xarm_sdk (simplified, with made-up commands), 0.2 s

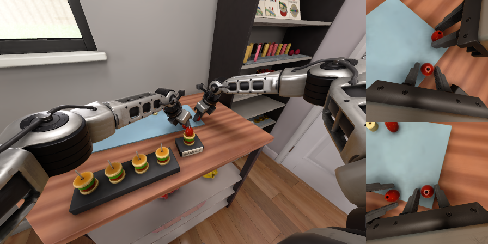R 592 -292 27, 38 19 -91, 45 -89 0, 38. L 558 -206 27, 25 -45 -85, -87 -49 0, 38. Base. Camera 122 -31 387, 75 -28 -59, -35 -94 0
right.set_servo_cartesian([591.5, -291.6, 27.2, 179.7, -24.8, 26.9])
right.set_gripper_position(293)
left.set_servo_cartesian([558.3, -205.8, 27.1, 179.8, -31.3, -60.9])
left.set_gripper_position(291)
base.move(0.0, 0.0, 0.0)

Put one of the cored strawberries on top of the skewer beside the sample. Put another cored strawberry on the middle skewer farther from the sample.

right.set_servo_cartesian([591.8, -291.5, 26.3, 179.7, -24.8, 26.4])
right.set_gripper_position(216)
left.set_servo_cartesian([558.3, -205.9, 27.0, 179.8, -31.2, -60.8])
left.set_gripper_position(214)
base.move(-0.1, 0.0, 0.0)
